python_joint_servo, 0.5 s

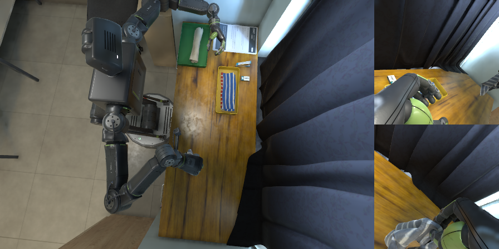R joints 84 83 -54 128 -105 94 -134, 393 -361 1049, 0 -10 -100, 99 -13 1, 0, tips 17 45 122, 21 58 126, 4 57 125, -13 51 122, -28 54 110. L joints 55 68 -61 78 154 -68 -13, 463 277 954, -39 -85 -35, -91 42 0, 34, tips 15 -22 124, 21 -71 125, 4 -72 125, -13 -72 122, -28 -74 109. Torso joints 356. Base. Camera 367 -360 1922, -2 20 -98, 100 8 0
right.servo_j([1.469, 1.441, -0.948, 2.231, -1.830, 1.637, -2.334])
right.gripper.move(0.000)
right.move_thumb(0.017, 0.045, 0.122)
right.move_index(0.021, 0.058, 0.126)
right.move_middle(0.004, 0.057, 0.125)
right.move_ring(-0.013, 0.051, 0.122)
right.move_little(-0.028, 0.054, 0.110)
left.servo_j([0.957, 1.192, -1.062, 1.362, 2.687, -1.183, -0.234])
left.gripper.move(0.034)
left.move_thumb(0.015, -0.022, 0.124)
left.move_index(0.021, -0.071, 0.125)
left.move_middle(0.004, -0.072, 0.125)
left.move_ring(-0.013, -0.072, 0.122)
left.move_little(-0.028, -0.074, 0.109)
torso.move(0.356)
base.move(0.000, 0.000, 0.000)

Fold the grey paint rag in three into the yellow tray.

right.servo_j([1.570, 1.165, -1.022, 2.240, -1.826, 1.714, -2.165])
right.move_thumb(0.017, 0.057, 0.116)
right.move_index(0.020, 0.045, 0.121)
right.move_middle(0.005, 0.052, 0.123)
left.servo_j([0.953, 1.191, -1.055, 1.363, 2.684, -1.184, -0.230])
left.move_middle(0.004, -0.071, 0.125)
left.move_ring(-0.013, -0.071, 0.122)
